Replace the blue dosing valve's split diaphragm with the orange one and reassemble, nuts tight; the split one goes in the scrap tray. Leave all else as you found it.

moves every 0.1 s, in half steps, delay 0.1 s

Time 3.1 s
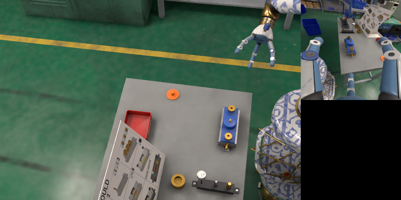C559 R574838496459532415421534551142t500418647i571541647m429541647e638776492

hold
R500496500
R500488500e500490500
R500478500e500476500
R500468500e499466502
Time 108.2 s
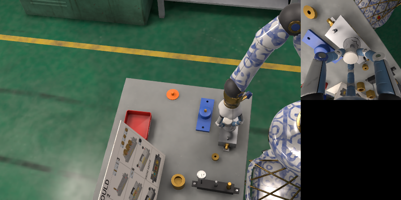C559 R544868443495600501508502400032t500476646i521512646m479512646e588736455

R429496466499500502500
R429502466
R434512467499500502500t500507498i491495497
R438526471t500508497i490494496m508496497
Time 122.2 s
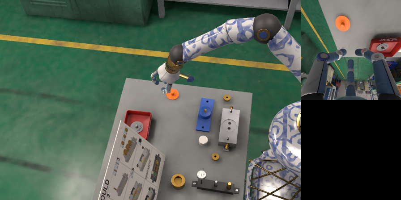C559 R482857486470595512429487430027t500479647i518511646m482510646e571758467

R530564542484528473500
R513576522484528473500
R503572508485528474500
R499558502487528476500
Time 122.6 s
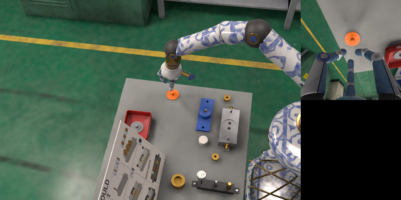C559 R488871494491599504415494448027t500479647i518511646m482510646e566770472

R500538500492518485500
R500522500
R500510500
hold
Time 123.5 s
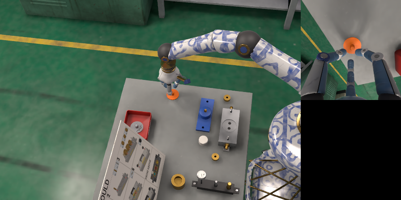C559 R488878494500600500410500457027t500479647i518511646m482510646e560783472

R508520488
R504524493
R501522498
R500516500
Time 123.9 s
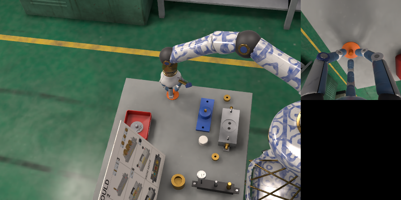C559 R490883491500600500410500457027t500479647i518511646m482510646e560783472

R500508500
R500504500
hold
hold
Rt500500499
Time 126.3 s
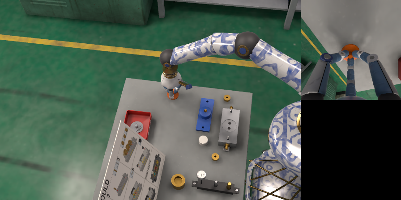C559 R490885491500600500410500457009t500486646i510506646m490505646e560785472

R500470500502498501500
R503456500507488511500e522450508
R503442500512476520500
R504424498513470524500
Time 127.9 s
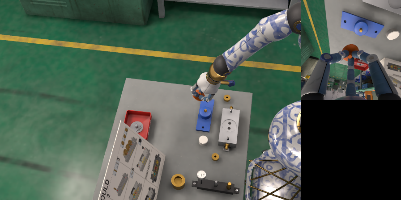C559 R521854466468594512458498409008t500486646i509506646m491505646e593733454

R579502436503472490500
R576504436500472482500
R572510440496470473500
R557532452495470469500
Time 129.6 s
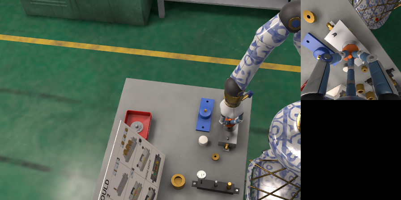C559 R547869444500600500508500400008t500486646i509506646m491505646e589738460

R500500500
R500506500
R500510500
R500512500
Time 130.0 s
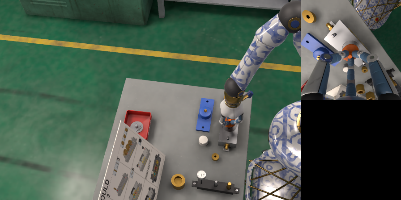C559 R547870444500600500508500400008t500486646i510506646m491505646e588738460

R500514500
R500514500
R500514500
R501512498
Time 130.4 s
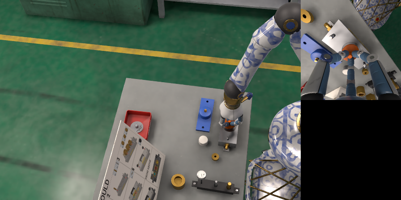C559 R547873444500600500508500400009t500486646i510506646m491505646e586740460

R500512500
R500512500
R500510500
R500506500
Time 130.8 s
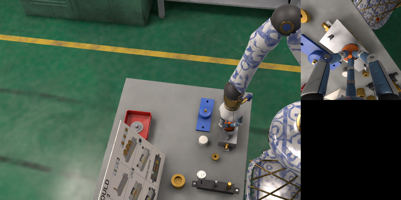C559 R547876444500600500508500400009t500486646i511506647m491505646e583742460

R500506500i495496497m503495498
Rt500507497i494495497m504495498
Ri492494496m505494497
Rt500507497
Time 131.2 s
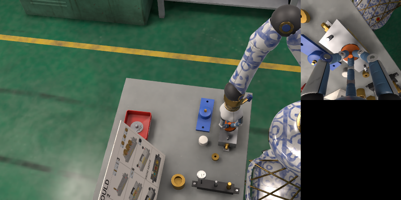C559 R547876444499600500508500400009t500486646i511506647m491505646e583742460

hold
Rt500506498i494496497m504496498
Rt500502499i498499499m502499499
R499502502500502500500t500500499i501501501m500501500
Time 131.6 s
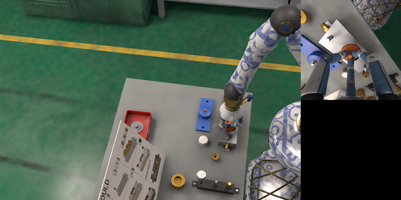C559 R548876444500600500508500400009t500486646i511505647m491505646e583742460

Rt500499499i502501500m499501499
R500500500t500498500i503501501m498501500
R500498500t500497500i503502500
R498492499500498500500t500494500i508504500m494503500
R497476497502498507500t500489500i513508499m489506500
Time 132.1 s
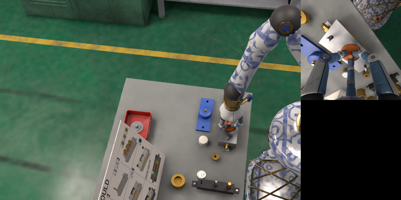C559 R547876444500600500507500400014t500483646i513507647m489507646e583742460

R491462495502500513500t500485500i514509500m485509500
R467460483i511507500m487508500
R440468472500500503500t500494501
R419484462
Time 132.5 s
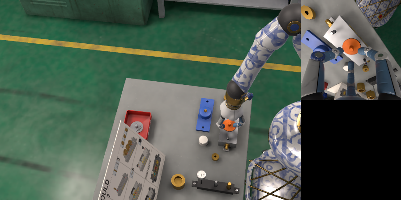C559 R544870443494600501508502400045t500468646i526515646m476515646e587737457

R413498457499500502500
R417516458
R431532464
R454544477500500494500
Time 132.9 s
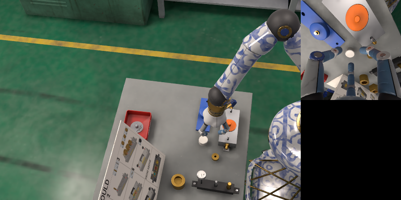C559 R527869434494600501508501400051t500467647i529517646m472517646e578744456

R477546490499500489500
R493536499499500492500
R498522499
R501510498
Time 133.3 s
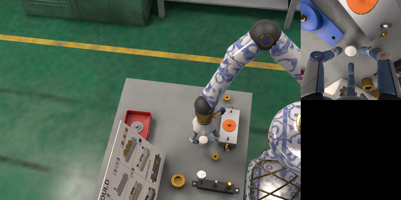C559 R521878431500600500508500400051t500467647i529517646m472517646e568753456

hold
hold
hold
R500500500
hold
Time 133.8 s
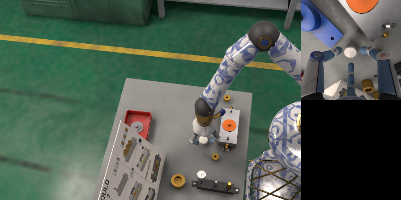C559 R521879431500600500508500400051t500467647i529517646m472517646e567754456

hold
R497510500
R494520500
R494524500
R497524500
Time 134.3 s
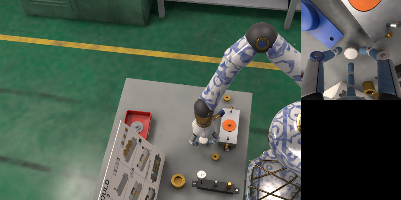C559 R520882431500600500508500400051t500467647i529517646m472517646e566756456

R500520500
R500514500
R500508500
R500506500
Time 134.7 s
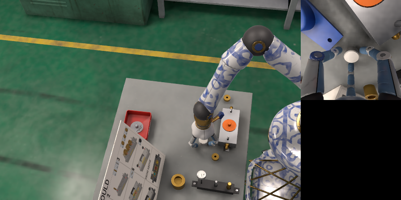C559 R520886431500600500508500400051t500467647i529517646m472517646e563758456

hold
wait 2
Rt500506499i496498500m503498500
hold
Rt500506500
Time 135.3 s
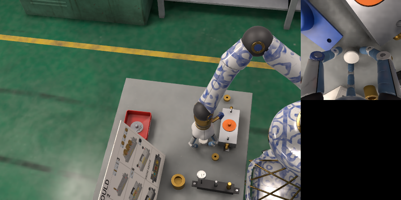C559 R520886431500600500508500400049t500468647i528516646m472517646e563759455

Rt500504500i496498500m503498500
Rt500504500i496498500
Rt500505500i496498500m503498500
Ri496498500m503498500
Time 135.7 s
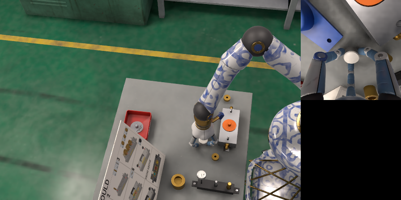C559 R520886431500600500508500400038t500475646i524514646m476514646e563759455

Rt500499500i501500500m503498501
Rm503498501
Rm504498501
Rm505497500
Rm503498500
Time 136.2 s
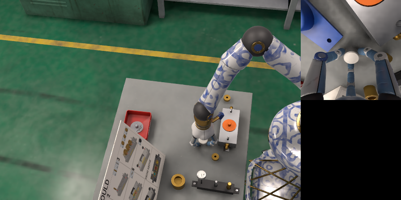C559 R520886431500600500508500400036t500475647i524514647m480512647e563759455

R502500501t500504499i495497499m504497498
Rt500508498i491495497m508495496
Rt500510496i488493495m511494494
hold
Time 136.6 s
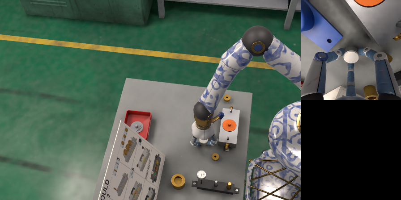C559 R520886431500600500508500400032t500476647i523513647m482510647e563759455

hold
Rt500508497
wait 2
R500494500
R500488500
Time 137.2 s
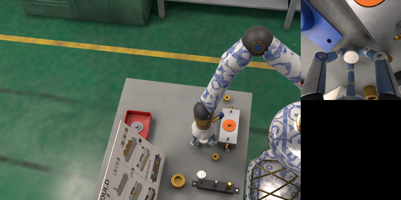C559 R520886431500600500508500400031t500476646i523513646m483510646e563759455

R500480500
R500470500e516484509
R501456498501500508500e529466503
R504444501501500514500e542448494
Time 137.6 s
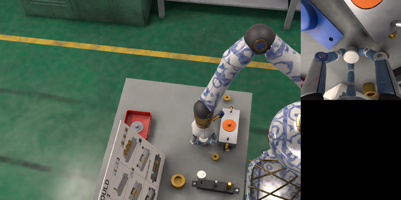C559 R520882431500600500508500400031t500476646i523513646m483510646e565756456

R518430507501500511500
R533428517
R558448528
R577474537
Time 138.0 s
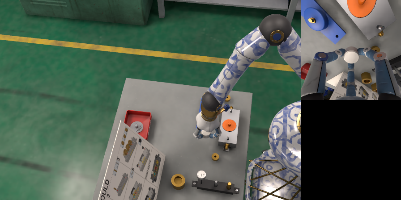C559 R523869433492600501508502400031t500476646i523513646m483510646e576745455

R584492540
R581498538501500496500
R566502530499500489500
R550504524497500485500
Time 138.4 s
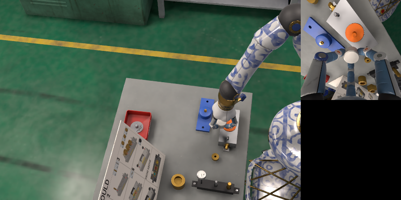C559 R539865441492600501508502400031t500476646i523513646m483510646e589736456

R531508516498500487500
R516508509
R506506502m509494496
hold
